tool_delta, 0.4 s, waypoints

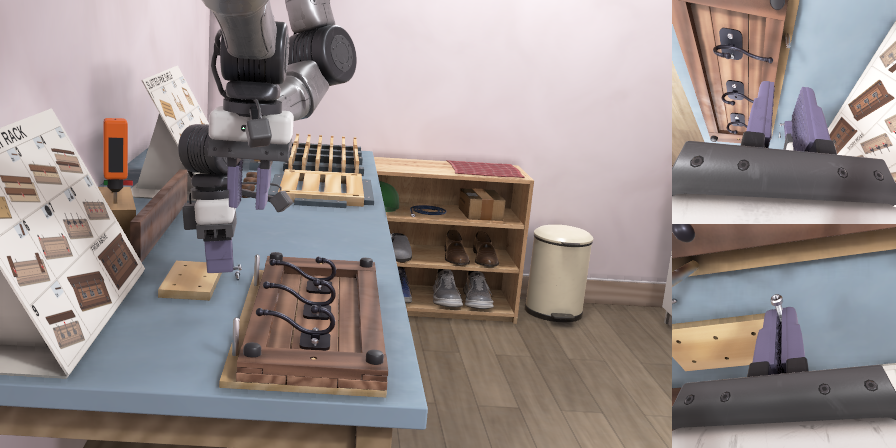R -151 396 1236, 10 99 -4, 6 -5 -100, 2. L -92 238 1020, -1 100 0, -100 -1 2, 21. Base. Camera 462, 2 25 97, 100 -6 0

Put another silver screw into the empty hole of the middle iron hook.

R509482466484534542498 L418498510472488525500 B500500500
